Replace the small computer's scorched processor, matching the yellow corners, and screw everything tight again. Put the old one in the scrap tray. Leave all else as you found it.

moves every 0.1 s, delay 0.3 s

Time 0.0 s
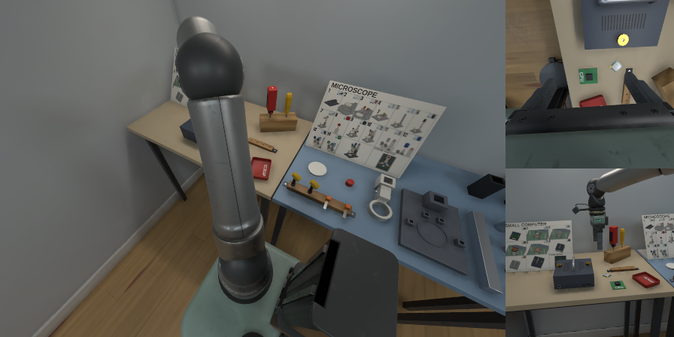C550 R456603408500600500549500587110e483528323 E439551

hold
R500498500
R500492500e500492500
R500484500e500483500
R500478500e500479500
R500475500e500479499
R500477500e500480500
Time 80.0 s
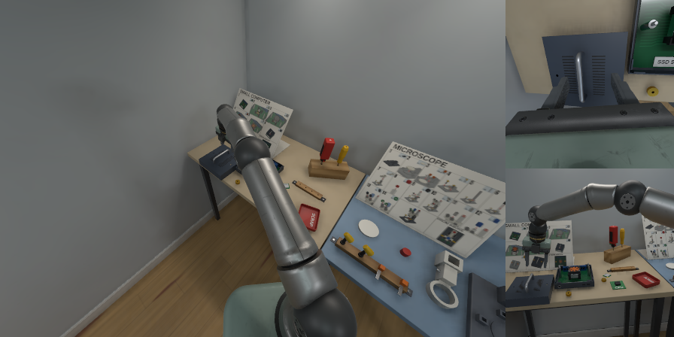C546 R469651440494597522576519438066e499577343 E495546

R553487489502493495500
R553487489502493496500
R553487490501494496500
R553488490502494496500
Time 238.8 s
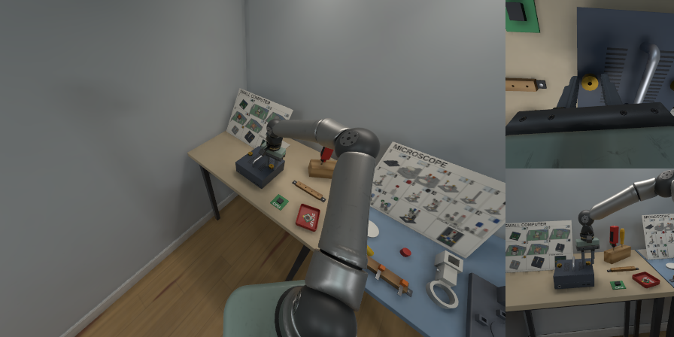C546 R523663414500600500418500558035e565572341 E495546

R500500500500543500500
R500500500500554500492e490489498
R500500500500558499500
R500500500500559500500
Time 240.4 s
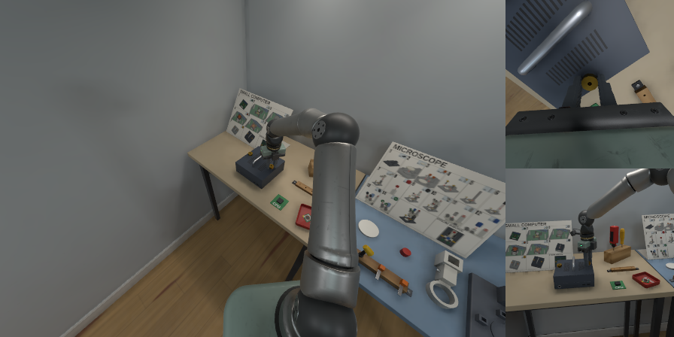C546 R523663414500600500599500512025e546559339 E495546

R501500501500559499500e484497499
R501500501500558500500
R501500501500558500500
R501500501500558499500
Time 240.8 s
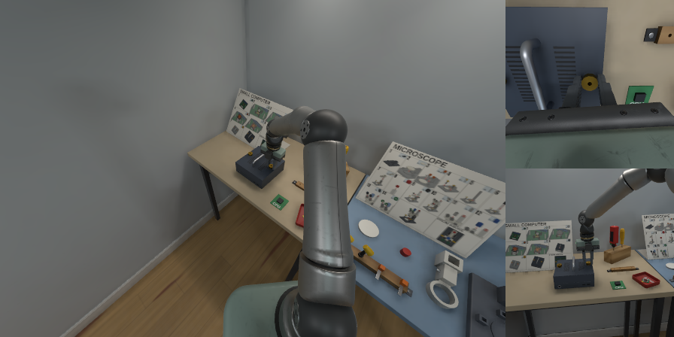C546 R523663414500600500571500430025e538557338 E495546

R501500501500558499500
R501500501500557500500
R501500501500548500500
R501500501500537500500
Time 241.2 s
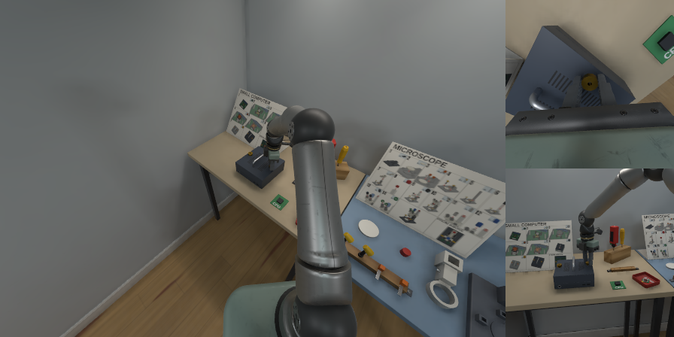C546 R523663414500600500490500400025e531556338 E495546

R501500501500521500500
hold
hold
R500500500500500500500
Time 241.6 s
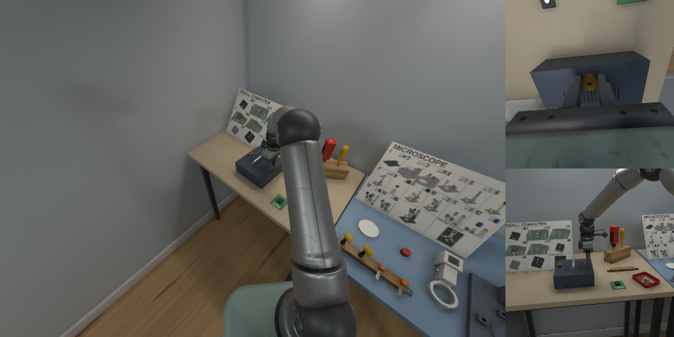C546 R523663414500600500426500432024e523556337 E495546

hold
hold
hold
R501500500500484500511
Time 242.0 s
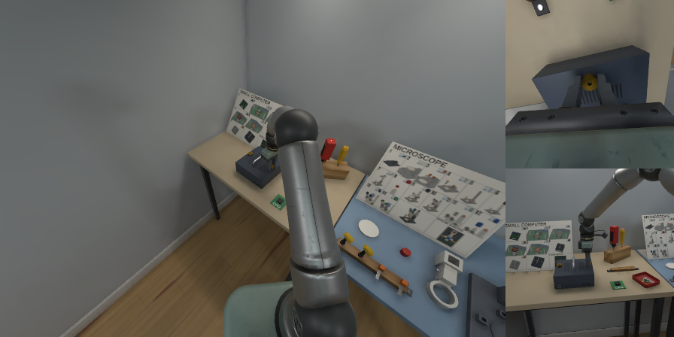C546 R523663414500600500422500437025e523556337 E495546

R501500501500468500500
R501500501500455500500
R500501500500446500500
R500500500500443500500
R500500499500442500500
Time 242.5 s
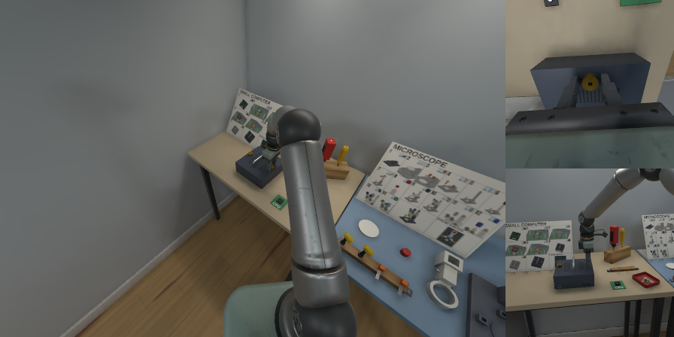C546 R524663414500600500439500421036e525556337 E495546

R500500499500442500500
R500500500500442500500e521503502
R500500500500442500500
R500500500500442500500
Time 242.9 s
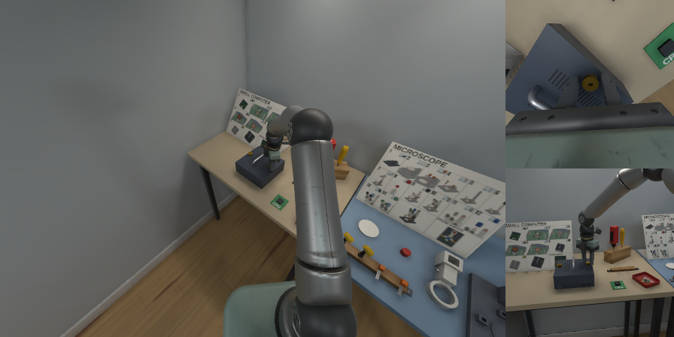C546 R523663414500600500520500402036e532556338 E495546

R499500500500442500500
R500500500500442500500
R501500500500442500500
R500500500500442500500e520508503
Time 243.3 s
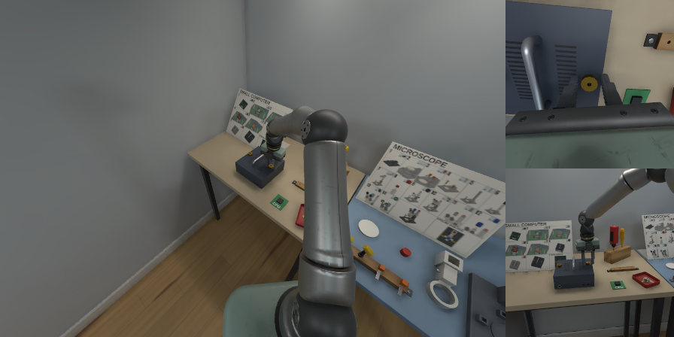C546 R523663414500600500589500454036e540558338 E495546

R500500500500442500500
R501500500500442500500
R499501500500442500500
R500501500500442501500
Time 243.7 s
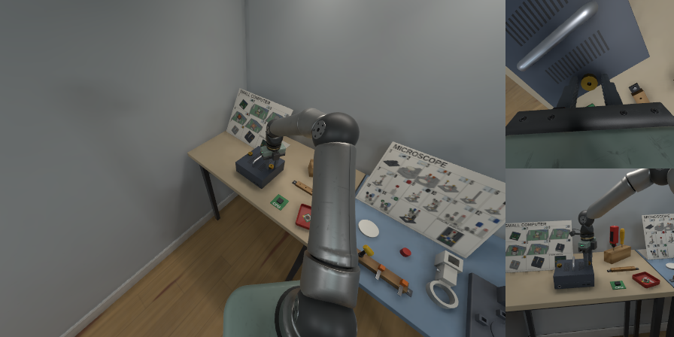C546 R523663414500600500592500540036e548560339 E495546

R500500500500442501500
R500500500500442500500e517511502
R500500500500442500500
R500500500500442500500
